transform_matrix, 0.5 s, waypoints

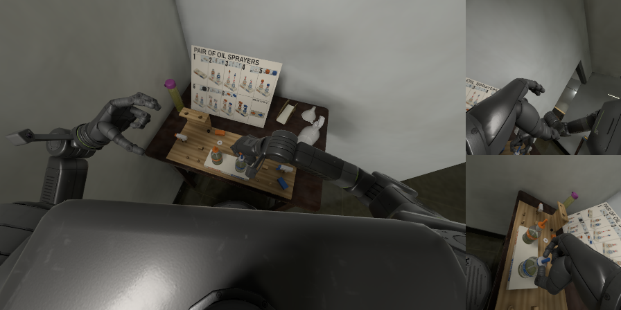R 312 -15 875, -1 2 -100, 62 79 1, 10, tips 17 29 106, 18 64 108, 6 44 64, -10 42 58, -22 41 52. L 241 206 1153, -32 -95 -1, -82 28 -50, 87, tips 15 4 124, 23 -97 126, 7 -98 126, -10 -40 66, -21 -39 59. Base. Head 4 64. Camera 55 5 1427, 44 3 -90, 6 -100 0
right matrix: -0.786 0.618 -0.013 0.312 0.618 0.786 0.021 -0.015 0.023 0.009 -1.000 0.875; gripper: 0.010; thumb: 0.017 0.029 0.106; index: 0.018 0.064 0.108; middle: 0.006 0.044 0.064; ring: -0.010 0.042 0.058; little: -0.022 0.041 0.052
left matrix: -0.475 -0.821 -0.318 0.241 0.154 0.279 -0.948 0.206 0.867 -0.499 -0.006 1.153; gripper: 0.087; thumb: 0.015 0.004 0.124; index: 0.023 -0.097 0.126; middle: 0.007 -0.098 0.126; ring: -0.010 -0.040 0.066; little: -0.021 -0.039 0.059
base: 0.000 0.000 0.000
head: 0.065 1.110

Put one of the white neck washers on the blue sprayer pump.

right matrix: -0.786 0.618 -0.012 0.312 0.618 0.786 0.022 -0.015 0.023 0.010 -1.000 0.875; gripper: 0.014; thumb: 0.017 0.026 0.107; index: 0.018 0.067 0.108; ring: -0.010 0.041 0.058; little: -0.021 0.040 0.053
left index: 0.023 -0.098 0.125; little: -0.022 -0.039 0.059
